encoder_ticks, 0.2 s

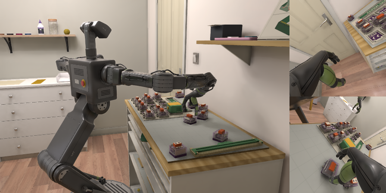R joints 83 88 -87 81 127 -87 -93, 357 -486 934, 0 0 -100, 12 99 0, 69, tips 15 4 125, 24 89 126, 7 89 126, -10 40 66, -21 39 59. L joints 105 89 -97 118 88 -61 11, 421 359 1000, 0 0 -100, -94 34 0, 60, tips 15 -9 125, 24 -84 125, 7 -84 126, -10 -41 66, -21 -39 59. Torso joints 395. Base. Camera -673 -1222 1339, 66 71 -24, 73 -68 -1
2989,3049,1061,2969,3496,1059,993,69,15,4,125,24,89,126,7,89,126,-10,40,66,-21,39,59,3245,3061,945,3396,3044,1358,2172,60,15,-9,125,24,-84,125,7,-84,126,-10,-41,66,-21,-39,59,395,0,0,2048

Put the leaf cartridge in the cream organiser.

2964,3046,1048,2965,3504,1089,969,70,15,5,125,24,90,126,7,89,126,-10,41,66,-21,39,59,3245,3061,945,3396,3044,1358,2172,60,15,-10,125,24,-84,125,7,-84,126,-10,-41,65,-21,-39,59,395,0,0,2048
